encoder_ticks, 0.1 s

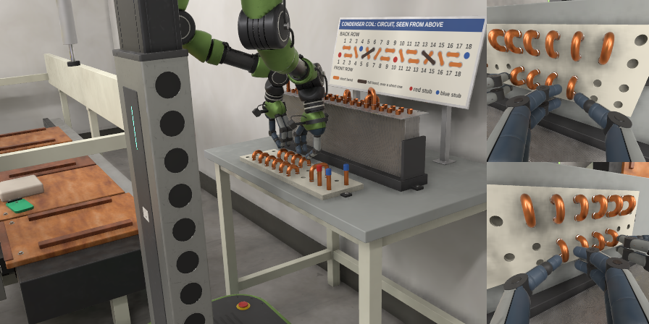R joints -37 -2 70 -13 -77 -50, 343 5 64, -1 42 -91, -1 91 42, 17, tips 0 -17 145, 12 16 146, -12 17 147. L joints -16 -11 79 -21 -76 -66, 343 142 64, 0 -31 -95, -2 95 -31, 18, tips 0 18 145, 12 -17 147, -12 -17 146. Torso joints 834. Base. Camera -520 -1291 522, 43 86 -29, 88 -46 -7
1630,2026,2844,1905,1168,1475,17,0,-17,145,12,16,146,-12,17,147,1863,1928,2945,1803,1182,1296,18,0,18,145,12,-17,147,-12,-17,146,834,0,0,2048

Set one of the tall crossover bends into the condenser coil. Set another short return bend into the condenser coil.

1624,2047,2780,1903,1210,1492,17,0,-17,145,12,16,146,-12,17,147,1854,1944,2890,1799,1216,1320,18,0,17,145,12,-17,147,-12,-17,146,834,0,0,2048
